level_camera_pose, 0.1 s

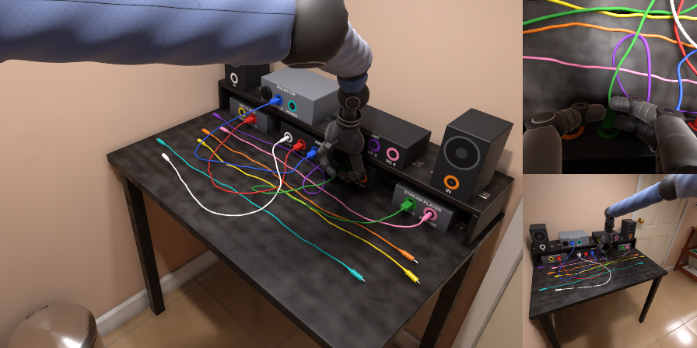R 225 743 1001, -2 99 11, -69 -9 72, 8, tips 0 -18 159, 15 8 161, -15 18 160. Base. Camera 775, 1 60 80, 100 -1 0
R556686500498599511431491572008t500500500i500500500m500500500 B500500500

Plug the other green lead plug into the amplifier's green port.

R558686502498599511431491572000t500525483i500480486m500478488
